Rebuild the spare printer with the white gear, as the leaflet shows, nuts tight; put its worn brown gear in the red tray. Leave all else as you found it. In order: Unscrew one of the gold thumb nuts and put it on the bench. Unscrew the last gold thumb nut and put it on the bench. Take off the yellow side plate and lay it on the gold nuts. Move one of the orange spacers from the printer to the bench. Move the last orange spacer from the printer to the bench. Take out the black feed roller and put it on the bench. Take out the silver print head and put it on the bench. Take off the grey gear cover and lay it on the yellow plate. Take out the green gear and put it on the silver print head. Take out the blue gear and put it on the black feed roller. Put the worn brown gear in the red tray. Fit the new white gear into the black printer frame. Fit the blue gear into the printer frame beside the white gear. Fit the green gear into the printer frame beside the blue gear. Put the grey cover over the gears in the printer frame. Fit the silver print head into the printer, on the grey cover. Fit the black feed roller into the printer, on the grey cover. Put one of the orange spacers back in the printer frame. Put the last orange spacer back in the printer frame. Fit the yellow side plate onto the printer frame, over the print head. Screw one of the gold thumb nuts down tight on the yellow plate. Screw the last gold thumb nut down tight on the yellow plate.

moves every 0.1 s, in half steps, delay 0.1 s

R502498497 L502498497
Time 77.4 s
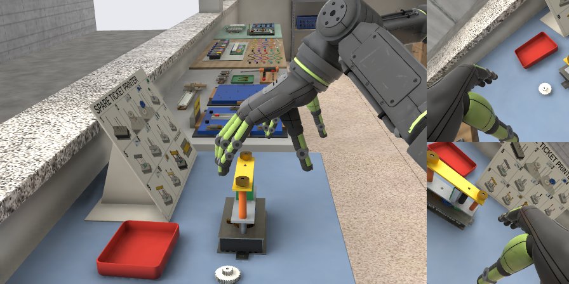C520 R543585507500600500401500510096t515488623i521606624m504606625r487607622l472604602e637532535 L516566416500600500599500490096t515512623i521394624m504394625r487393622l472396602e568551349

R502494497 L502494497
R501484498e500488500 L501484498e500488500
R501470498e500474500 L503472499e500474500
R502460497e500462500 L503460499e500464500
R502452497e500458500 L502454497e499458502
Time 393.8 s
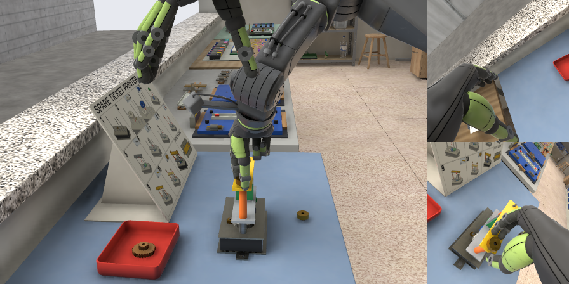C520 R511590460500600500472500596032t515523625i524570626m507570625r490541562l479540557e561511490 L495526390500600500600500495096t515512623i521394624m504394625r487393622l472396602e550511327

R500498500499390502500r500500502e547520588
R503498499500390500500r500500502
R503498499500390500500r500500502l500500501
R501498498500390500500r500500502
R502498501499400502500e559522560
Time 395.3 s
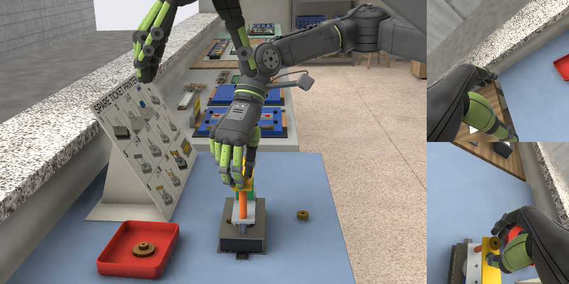C520 R510590460500600500455500411032t515523625i524570626m507570625r490541566l479539560e583532523 L495526391500600499600500495096t515512623i521394624m504394625r487393622l472396602e550512327

R502498497502400501500
R502498497502394501500
R504498498500390500500e421510421
R504498498500388500500
R504498498502388501500e433498407
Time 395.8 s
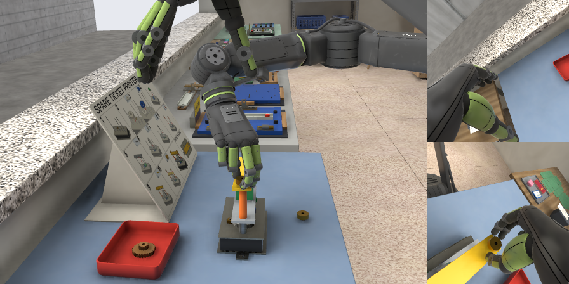C520 R510589460499600499557500418032t515524625i524570626m507570625r490541566l479539560e563538504 L495526391500600499600500495096t515512623i521394624m504394625r487393622l472396602e550511327

R504500498502388501500
R503496499502388501500e454486413
R503496499503388502500e464462421
R502496501503398502500e478454440
R502494501504424500500
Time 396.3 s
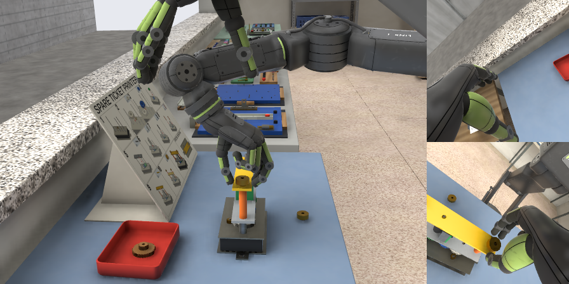C520 R511590460499600498600501507032t515524625i524570626m507570625r490541566l479539560e553532484 L495526390500600500600500495096t515512623i521394624m504394625r487393622l472396602e550512327

R503496502503454499500e495482478
R503500502500478500500
R502498501
hold
hold
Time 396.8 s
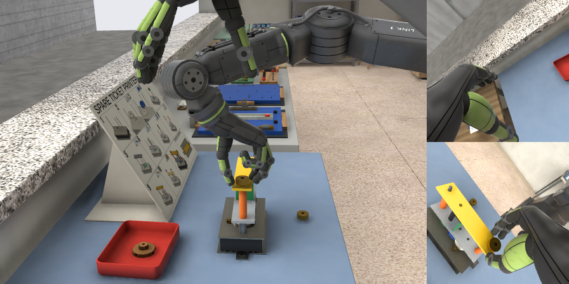C520 R511590460500600499596500529032t515524625i524570626m507570625r490541566l479539560e552529482 L495526390500600500600500495096t515512623i521394624m504394625r487393622l472396602e550512327

R503498499502504501500t500506500i500493500m500496501
hold
R503498499500506500500t500506500i500493500m500495500
R503498499500506500500t500505500i500493500m500494500
R503498499500506500500t500500499i500497499m500494499
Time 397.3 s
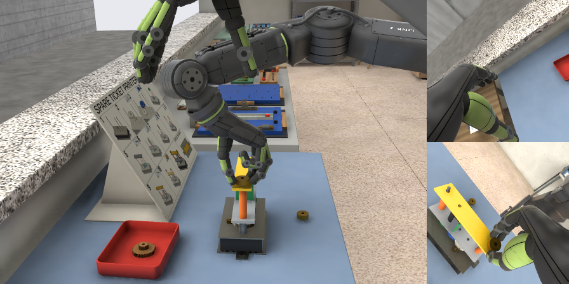C520 R511590460500600500597500525020t515529625i524563626m507565626r490541566l479539560e552529482 L495526390500600500600500495096t515512623i521394624m504394625r487393622l472396602e550512327

R503498499500508500500i499499499m500494499
R503500499500516500500t501509497i499494498m500497498l500500499
R503498499500528500500t502518496i498491498m499495498r500500497l500500497
R501498498500550500500t502518496m499495498l501500497
R503498499500572500500m499494497e507510523
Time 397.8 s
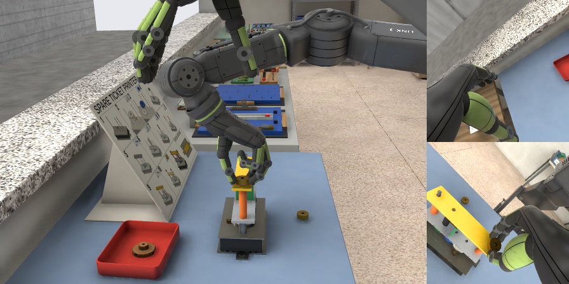C520 R511590460500600500600500507018t515530624i524561626m506563625r490541564l479539558e552531483 L495526390500600500600500495096t515512623i521394624m504394625r487393622l472396602e550512327

R503498499499590502500i498490496m500493497r500500497l501501498
R504498498501600503500t502518495i498488496m500492497l500500498e528502562
R504498498500604500500t502514496i498490497m500494498r499500497l500500498
R501498498500606500500r499500497l500500498e549494577
R501498498500606500500t503515495l500501498
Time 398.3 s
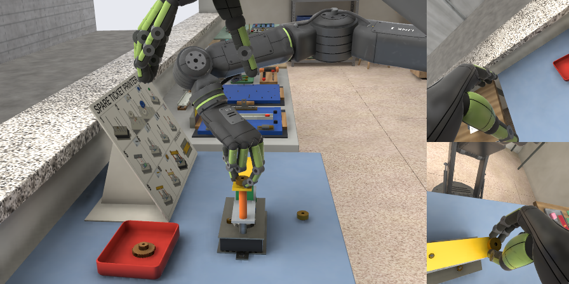C520 R511590460500600500568500426017t514530625i524561626m506563625r490541560l479540555e559532497 L495526390500600499600500495096t515512623i521394624m504394625r487393622l472396602e550511327

R501498498499606502500t503516495m500494497r500501497l500501498e563488576
R500498500499606502500t503518494i498489496m500493497l500501498
R500498500500604500500t502515496i498490497m500494498l500501498e567474555
R501498498500596500500t503517495i498489496m500493497r500501499
R500498500501586503500t503518494i497488496m500492497
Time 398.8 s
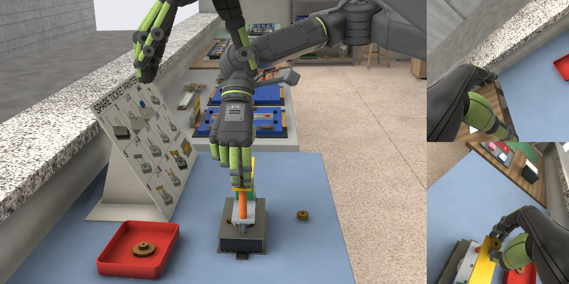C520 R511590460500600500475500403017t514531624i525561626m506563625r490541557l478541552e577527517 L495526390500600499600500495096t515512623i521394624m504394625r487393622l472396602e550512327

R500498500501578503500i497489496r500501499e528454508
R500498500500566500500t504519494i497488496r500501499
R498498499500554500500t504520493m500491496
R500498500500552500500t503518495i498488496m500492497e497434467
R500498500500552500500t502520493i497487495e495440466
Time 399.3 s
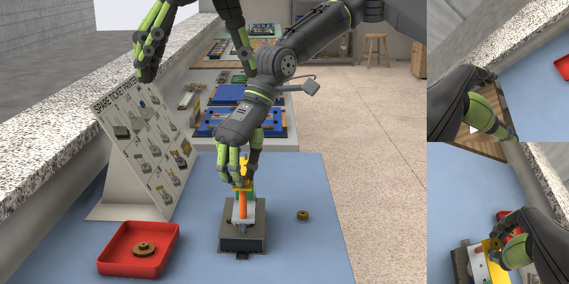C520 R511590460500600500419500441016t515531624i525561626m506563625r490543556l478542551e584510517 L495526390500600499600500495096t515512623i521394624m504394625r487393622l472396602e550512327

R503498499501550498500t502519494i497488496e494472480
R503498499501548498500i497488496e495500497
R502498501502550501500t503515496i498490497m500494498e492516502
R502498501502552501500t503514496e485528502
R502498501500570500500e472542499
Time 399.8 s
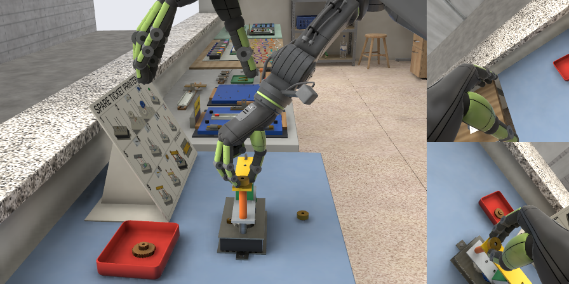C520 R511590460500600501402500479017t515530624i525561626m506563625r490543556l478542551e583508515 L495526390500600500600500495096t515512623i521394624m504394625r487393622l472396602e550512327

R502498501500594500500e452542482
R502498501500606500500t502516495m500494497
R502498501502606501500t502518495i497488496m500493497
R502498501502606501500t502520494i497487496m499492497e435492423
R502498501500606500500t503521493i497487495
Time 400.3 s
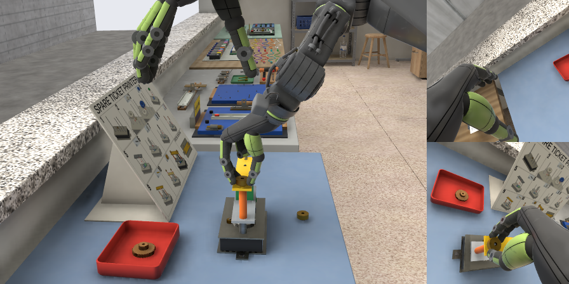C520 R510590460500600500423500564017t515530625i524561626m507562625r490543556l478542551e571515507 L495526390500600499600500495096t515512623i521394624m504394625r487393622l472396602e550512327

R503498502501606498500
R503498502501606498500e454508425
R504498500502606501500
R504498500502606501500e468520445
R504498500500606500500
